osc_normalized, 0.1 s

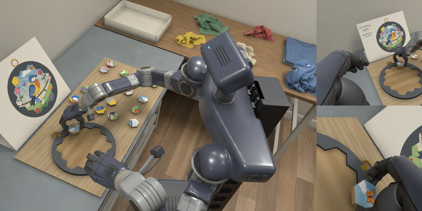R 584 -159 57, 0 0 -100, 99 13 0, 44, tips 15 16 125, 24 75 125, 7 75 125, -10 43 57, -22 41 52. L 377 216 385, -2 -50 -87, -89 41 -21, 96, tips 15 12 123, 21 -106 124, 4 -106 125, -13 -107 122, -28 -104 102. Base. Camera 345 646 1122, -11 -67 -73, -99 2 13

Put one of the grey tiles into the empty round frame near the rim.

[0.001, 0.001, -0.025, 0.000, 0.000, 0.000, 0.39, 0.000, 0.000, 0.000, 0.000, 0.000, 0.000, 0.000, 0.000, 0.000, 0.000, 0.000, 0.000, 0.000, 0.000, 0.000, 0.000, 0.000, 0.000, 0.000, 0.000, 0.000, -1.00, 0.000, 0.000, 0.000, 0.000, 0.000, 0.000, 0.000, 0.000, 0.000, 0.000, 0.000, 0.000, 0.000, 0.000, 0.000, 0.000, 0.000, 0.000]
